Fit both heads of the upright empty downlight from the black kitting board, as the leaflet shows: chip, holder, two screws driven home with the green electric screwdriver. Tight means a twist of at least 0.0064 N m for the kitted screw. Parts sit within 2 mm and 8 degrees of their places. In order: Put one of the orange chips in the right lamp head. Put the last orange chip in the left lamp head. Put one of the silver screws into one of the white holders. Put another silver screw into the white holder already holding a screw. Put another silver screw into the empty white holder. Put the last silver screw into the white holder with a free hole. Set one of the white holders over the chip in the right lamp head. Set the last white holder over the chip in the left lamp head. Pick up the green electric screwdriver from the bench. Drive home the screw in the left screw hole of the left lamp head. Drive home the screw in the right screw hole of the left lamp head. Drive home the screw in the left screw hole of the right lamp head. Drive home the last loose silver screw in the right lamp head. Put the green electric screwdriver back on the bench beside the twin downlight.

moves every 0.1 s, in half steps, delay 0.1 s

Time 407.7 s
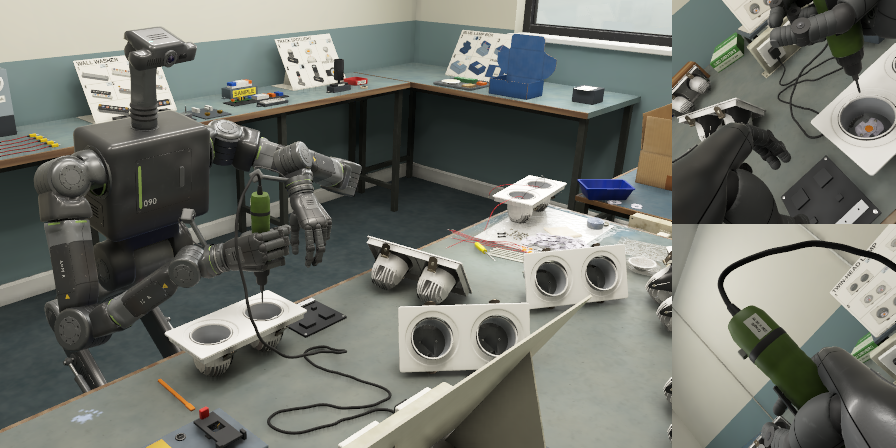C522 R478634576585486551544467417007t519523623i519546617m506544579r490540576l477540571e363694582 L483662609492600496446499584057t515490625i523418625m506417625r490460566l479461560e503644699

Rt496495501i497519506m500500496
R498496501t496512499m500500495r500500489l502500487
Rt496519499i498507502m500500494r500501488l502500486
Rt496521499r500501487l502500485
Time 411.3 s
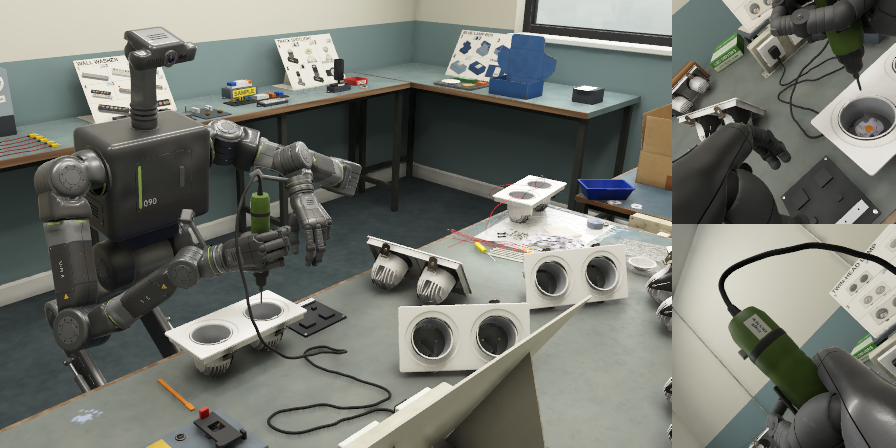C522 R478634576585486551544467417000t519534620i519543617m506545579r490540576l477540571e363694581 L483662609492600496446499584057t515490625i523418625m506417625r490460566l479461560e503644699

hold
hold
R495502504
R492510507498502501500
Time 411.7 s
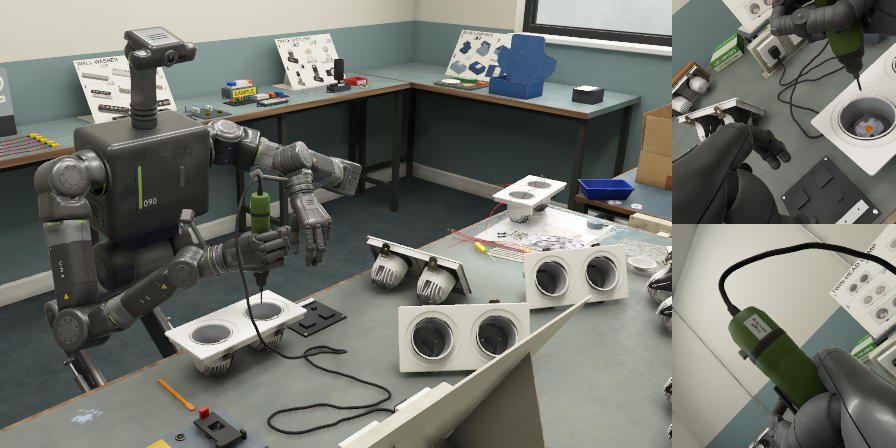C522 R478634576585486551544467417000t519534620i519543617m506545579r490540576l477540571e363694582 L483662609492600496446499584057t515490625i523418625m506417625r490460566l479461560e503644699

R485522513
R482532516498504501500
R482540516
R487546512
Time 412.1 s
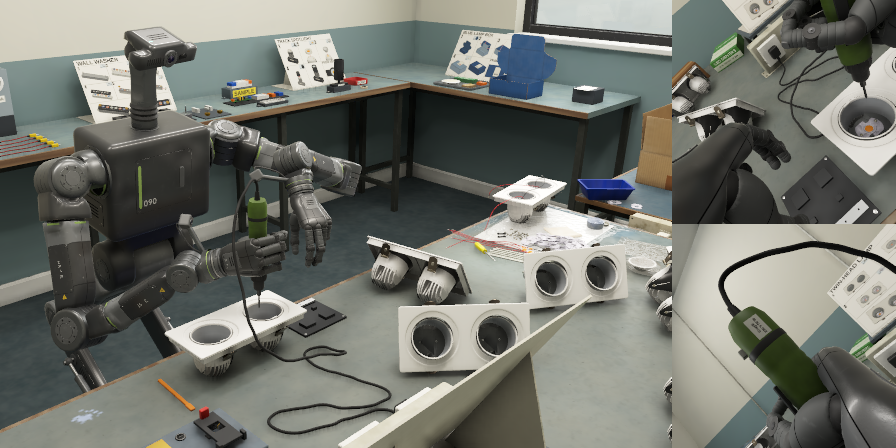C522 R476638577586486549543467416000t519534620i519543617m506545579r490540576l477540571e360696585 L483662609492600496446499584057t515490625i523418625m506417625r490460566l479461560e503644699

R494544506
R496536501
R498522501
R498512501
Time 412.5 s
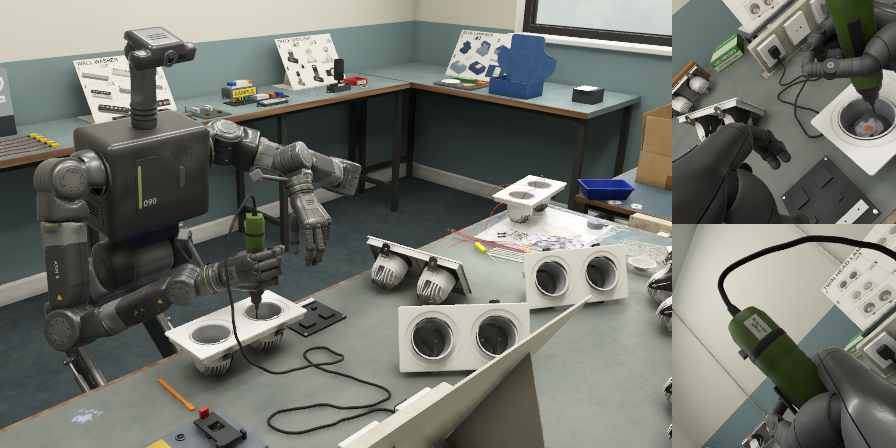C522 R474648579586486549542467416000t519534620i519543617m506545579r490540576l477540571e354698588 L483662609492600496446499584057t515490625i523418625m506417625r490460566l479461560e503644699

R498504501
hold
hold
hold
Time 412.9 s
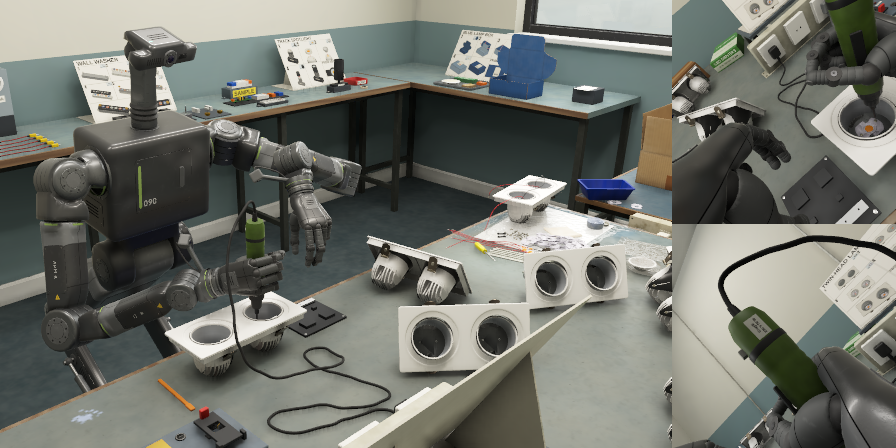C522 R474649579586486549542467416000t519534620i519543617m506545579r490540576l477540571e353698587 L483662609492600496446499584057t515490625i523418625m506417625r490460566l479461560e503644699

hold
Ri501494497
hold
hold
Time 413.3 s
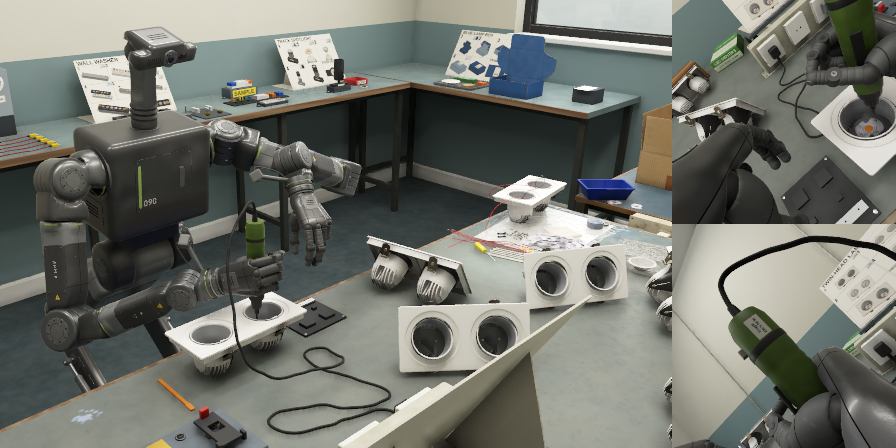C522 R474649579586486549543467416000t519534620i519543617m506545579r490540576l477540571e353698587 L483662609492600496446499584057t515490625i523418625m506417625r490460566l479461560e503644699

Ri501493496
hold
Ri501493496
hold
